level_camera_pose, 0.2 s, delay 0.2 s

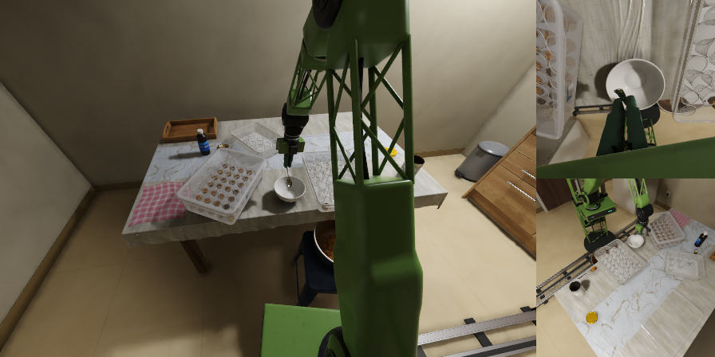R 85 601 689, -7 99 -13, 96 10 25, 7. Base. Camera 762, 0 70 72, 100 0 0
R521650422493599487596510525007 B500500500

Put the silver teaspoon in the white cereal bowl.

R524666426504598479599500517000
